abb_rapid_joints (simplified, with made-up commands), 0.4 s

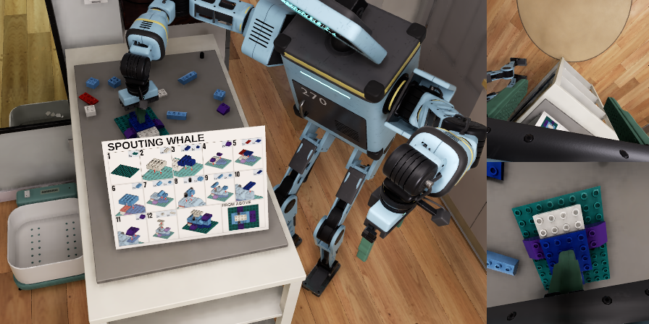R joints -38 105 55 103 94 -79 -45, 450 -462 63, 0 0 -100, 94 -34 0, 0. L joints 151 34 -106 44 107 -114 -86, 581 397 380, 0 0 -100, 100 -10 0, 110. Torso joints 413. Base. Camera 1285 542 1296, -55 -39 -74, -63 77 6
T_ROB_R: MoveAbsJ [-38.3,105.1,54.8,103.2,94.0,-78.9,-44.6], v10, fine, tool0;
T_ROB_R: g_MoveTo 0.0;
T_ROB_L: MoveAbsJ [150.9,34.2,-105.6,44.5,107.1,-113.7,-85.6], v10, fine, tool0;
T_ROB_L: g_MoveTo 110.0;
Set_torso [413.4];
Set_base [0.0,0.0,0.0];

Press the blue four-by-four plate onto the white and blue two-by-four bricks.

T_ROB_R: MoveAbsJ [-35.6,103.5,55.9,94.7,96.2,-83.9,-39.5], v150, fine, tool0;
T_ROB_R: g_MoveTo 40.0;
T_ROB_L: MoveAbsJ [150.9,33.9,-105.6,44.1,107.1,-113.8,-85.8], v10, fine, tool0;
